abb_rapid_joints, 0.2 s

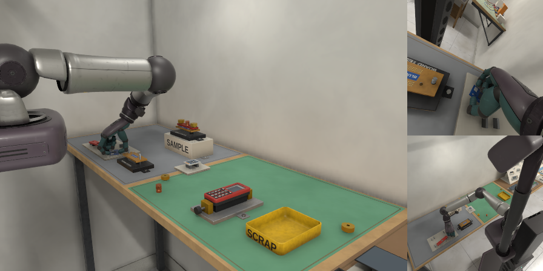R joints -10 94 74 72 -51 79 -104, 332 388 4, -1 1 -100, -100 5 1, 16, tips 17 25 107, 17 69 108, 6 43 75, -10 40 66, -21 39 59. Torso joints 773. Base. Camera 114 -811 379, 42 87 -25, 90 -44 -1
MoveAbsJ [-10.2,94.2,73.8,71.9,-51.0,79.1,-103.9], vmax, fine, tool0;
g_MoveTo 16.1;
Set_thumb [16.9,24.7,106.8];
Set_index [17.0,68.5,107.8];
Set_middle [6.3,43.2,74.6];
Set_ring [-9.8,40.1,65.9];
Set_little [-21.1,39.4,59.1];
Set_torso [772.8];
Set_base [0.0,0.0,0.0];

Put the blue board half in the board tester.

MoveAbsJ [-10.2,94.3,73.7,71.9,-51.1,79.0,-104.0], vmax, fine, tool0;
g_MoveTo 13.4;
Set_thumb [16.9,26.7,105.8];
Set_index [18.0,65.5,106.8];
Set_middle [6.3,43.2,71.6];
Set_ring [-9.8,40.1,62.9];
Set_little [-21.1,39.4,57.1];
